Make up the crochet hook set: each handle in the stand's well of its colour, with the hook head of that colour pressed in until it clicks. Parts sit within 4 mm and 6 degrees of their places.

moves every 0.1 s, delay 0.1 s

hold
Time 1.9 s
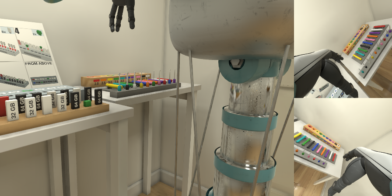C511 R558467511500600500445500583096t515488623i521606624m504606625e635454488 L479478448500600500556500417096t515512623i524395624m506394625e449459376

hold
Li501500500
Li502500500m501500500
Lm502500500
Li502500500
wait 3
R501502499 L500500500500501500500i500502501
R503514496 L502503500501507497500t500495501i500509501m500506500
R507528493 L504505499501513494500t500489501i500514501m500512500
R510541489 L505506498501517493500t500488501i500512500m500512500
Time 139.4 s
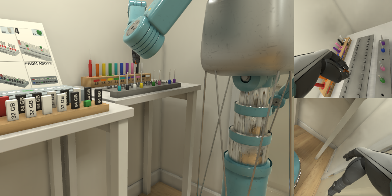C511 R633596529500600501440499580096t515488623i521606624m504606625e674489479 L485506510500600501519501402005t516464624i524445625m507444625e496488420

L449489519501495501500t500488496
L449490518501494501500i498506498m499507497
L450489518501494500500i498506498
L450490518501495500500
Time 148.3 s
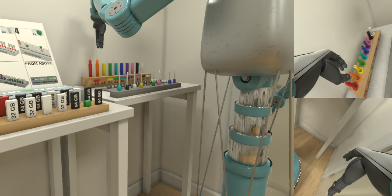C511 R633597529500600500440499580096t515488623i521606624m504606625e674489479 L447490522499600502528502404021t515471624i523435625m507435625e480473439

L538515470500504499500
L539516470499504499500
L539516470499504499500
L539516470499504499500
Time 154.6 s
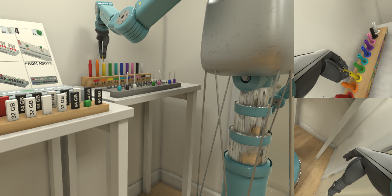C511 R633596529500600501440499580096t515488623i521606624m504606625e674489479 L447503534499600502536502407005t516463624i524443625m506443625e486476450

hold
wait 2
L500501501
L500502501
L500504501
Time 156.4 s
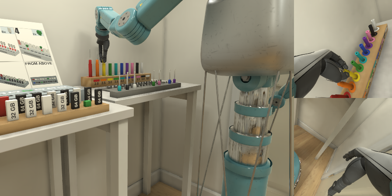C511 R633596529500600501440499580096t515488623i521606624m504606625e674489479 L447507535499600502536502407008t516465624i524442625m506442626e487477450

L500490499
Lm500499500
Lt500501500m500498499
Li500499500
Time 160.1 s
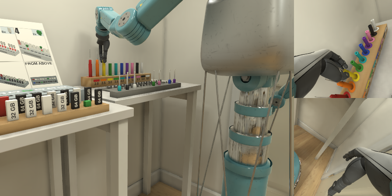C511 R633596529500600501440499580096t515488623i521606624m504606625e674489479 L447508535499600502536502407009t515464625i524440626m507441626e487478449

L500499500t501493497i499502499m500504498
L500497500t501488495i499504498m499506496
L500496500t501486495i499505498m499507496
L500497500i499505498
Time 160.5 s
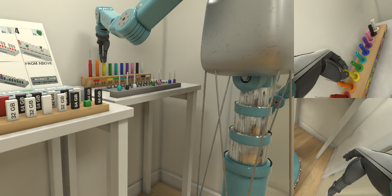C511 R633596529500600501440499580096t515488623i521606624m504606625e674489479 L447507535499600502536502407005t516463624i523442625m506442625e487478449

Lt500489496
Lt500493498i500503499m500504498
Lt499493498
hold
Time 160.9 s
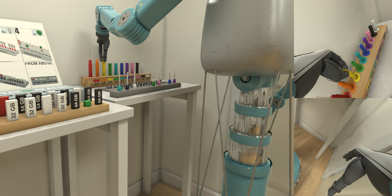C511 R633596529500600501440499580096t515488623i521606624m504606625e674489479 L447507535499600502536502407004t516462624i523442625m506442625e487477450

hold
L500503500t500495499i499502500m500503499
L500505500t500499500i500501500m500501500
Lt500501500i500499500m500499500
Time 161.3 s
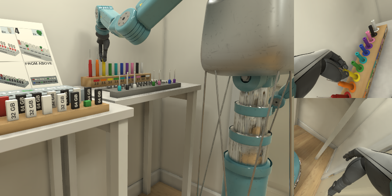C511 R633596529500600501440499580096t515488623i521606624m504606625e674489479 L447507535499600502536502407005t516462624i524442625m506442625e487477449

L500499500t500501500i500498500m500499500
L500489500500501500500t500502500i500497500m500498500
L500477500500503500500t500503500i500497500m500497500
L501464499500504500500t500506500i500495500m500495500
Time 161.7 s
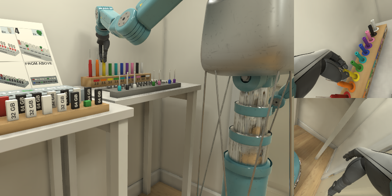C511 R633596529500600501440499580096t515488623i521606624m504606625e674489479 L447506535499600502535502406009t516464624i524440625m506440625e487477450

L506457496499504500500t500506500
L519466489499504500500t500505500m500497500
L532482482500504500500
L540500477500504499500i500499500e510519477
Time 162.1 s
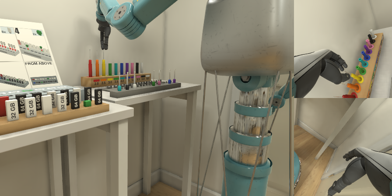C511 R633596529500600500440499580096t515488623i521606624m504606625e674489479 L450491533499600502530502405019t515470624i524436625m506436625e483473449

L543510476499504499500e514522475
L543515476499504499500
L543516476499504499500
L544515476499504499500
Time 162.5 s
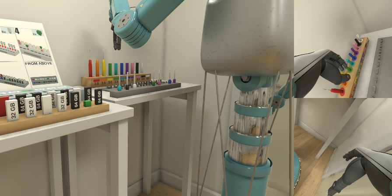C511 R633596529500600501440499580096t515488623i521606624m504606625e674489479 L467493523499600502524502403021t515471624i524435625m506435625e488481439

L544515476499504499500
L544516476499504500500
L543517476499504500500
L542519477499504499500
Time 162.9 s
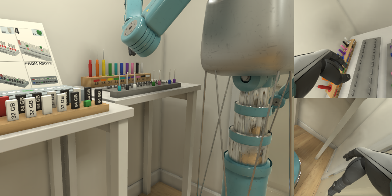C511 R633596529500600501440499580096t515488623i521606624m504606625e674489479 L486499513499600501519501402021t515471624i524435625m506435625e495488427

L540521478499504499500
L534520481500504499500
L527517484500505499500e518506478
L518513489499505500500e512503485
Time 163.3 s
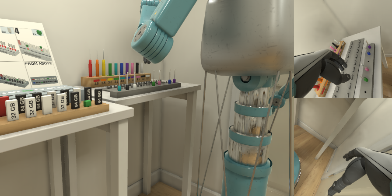C511 R633596529500600501440499580096t515488623i521606624m504606625e674489479 L502507503499600501513501401021t515471624i524435625m506435625e503491415

L510509494499504500500
L504504497
hold
L500500500
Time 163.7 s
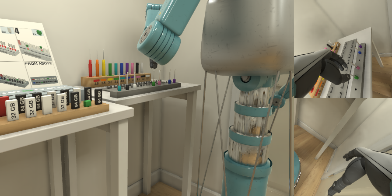C511 R633596529500600501440499580096t515488623i521606624m504606625e674489479 L507511500500600500508500400021t515471624i524435625m506435625e506492410

hold
hold
L500517498
L499533497
L500539497500501500500
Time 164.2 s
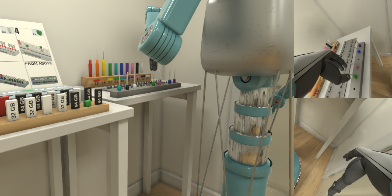C511 R633596529500600501440499580096t515488623i521606624m504606625e674489479 L507516500500600500508500400021t515471624i524435625m506435625e507492409

L500534499
L500524499
L500514500
L501506500
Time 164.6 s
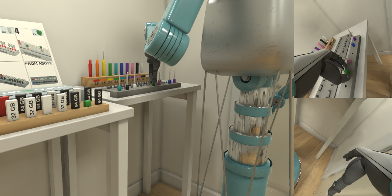C511 R633596529500600501440499580096t515488623i521606624m504606625e674489479 L507527499500600500507500400021t515471624i524435625m506435625e511492405

L500502500
L500500500
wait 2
Lt500495500i500504500m500505500
hold
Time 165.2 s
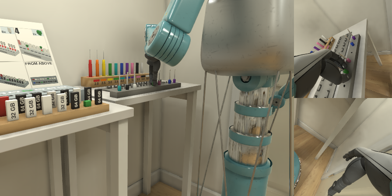C511 R633596529500600501440499580096t515488623i521606624m504606625e674489479 L507529499500600500507500400021t515471624i524435625m506435625e512492404

Lm500505500
Lt500496500i500504500m500505500
Lt500496500i500504500m500505500
Li500504500
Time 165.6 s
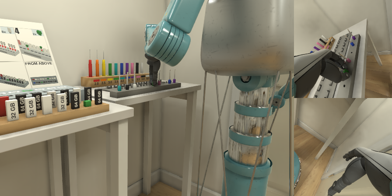C511 R633596529500600501440499580096t515488623i521606624m504606625e674489479 L507529499500600500507500400011t516466624i524439625m506441626e512492404

Lt499500500i500499500m500501499
Lt500495498i499501499m500502498
Lt500491497i499503499m500504498
Lt501488496i499505499m500506498
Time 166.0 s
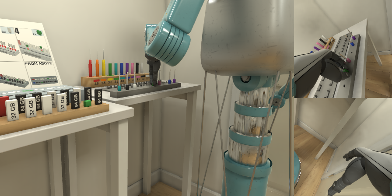C511 R633596529500600501440499580096t515488623i521606624m504606625e674489479 L507529499500600500507500400007t516464624i523442625m506443625e512492404

L500496500
L500489500t500492498
L499477504500499500500t500493498
L499466510500497499500
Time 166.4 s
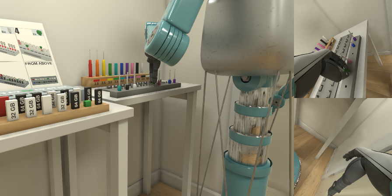C511 R633596529500600501440499580096t515488623i521606624m504606625e674489479 L507526499500600500507500400005t516463624i524442625m506444625e511492405

L496462521501495500500i499503499
L491466532501495500500
L482472536500495500500
L471478534500495500500
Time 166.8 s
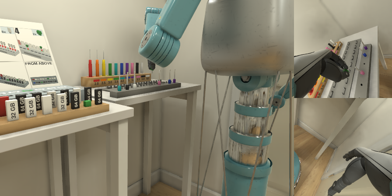C511 R633596529500600501440499580096t515488623i521606624m504606625e674489479 L504511509500600501514501401005t516463624i523442625m506444625e507494417

L461483529500495500500e484494536
L456486525501495500500
L454487523501495501500t500491497i500504498
L453487522501495501500t500490496i500505498
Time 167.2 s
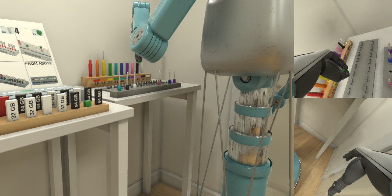C511 R633596529500600501440499580096t515488623i521606624m504606625e674489479 L488504521500600501521501402005t516463624i523442625m506444625e500492433

L453488522501495500500t500489496m500506497
L453488523501494500500t500488496i499505498
L455489525501494501500m500507497
L456491527501495501500i498506498
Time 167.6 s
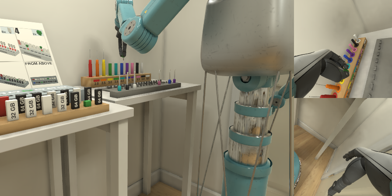C511 R633596529500600501440499580096t515488623i521606624m504606625e674489479 L468499531500600502528502404004t516462624i524443625m507444625e493485444

L462495526501495501500
L471500522501495501500
L482507515501496501500
L492511507
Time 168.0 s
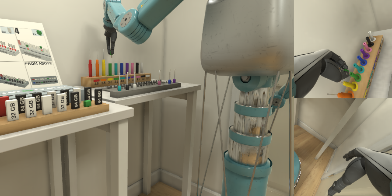C511 R633596529500600501440499580096t515488623i521606624m504606625e674489479 L454498541500600502535502406004t516463624i523443625m507444625e489477455

L498512502
L500509500t499493498i500503499m499505498
L501506500
L501503500
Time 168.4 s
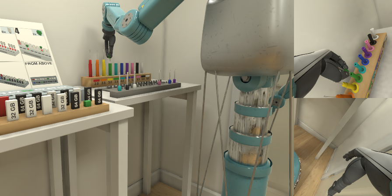C511 R633596529500600501440499580096t515488623i521606624m504606625e674489479 L453502542500600503536503407005t516463624i524443625m506444625e489477456

Lt499492497
hold
hold
hold
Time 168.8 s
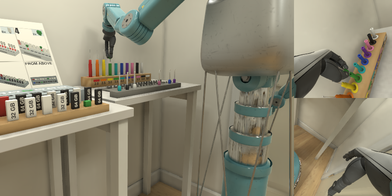C511 R633596529500600501440499580096t515488623i521606624m504606625e674489479 L453502542499600503536503407004t516463624i524443625m506444625e490477456

L499502499
L499504499
L499505500
L500506500
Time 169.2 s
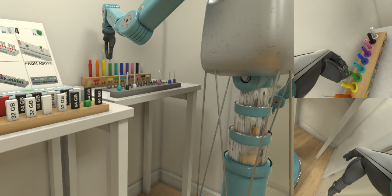C511 R633596529500600501440499580096t515488623i521606624m504606625e674489479 L453503542499600503536503407004t516463624i524443625m506444625e490478456

L500506500
L500505500
hold
L500501500
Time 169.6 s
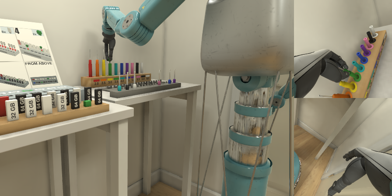C511 R633596529500600501440499580096t515488623i521606624m504606625e674489479 L453506542499600503536503407004t516463624i524443625m506444625e490478455

hold
hold
L500503500t500496499i499502500m500502499
L500506500t500499500i500501500m500501500
L500506500t500501500i500499500m500499500
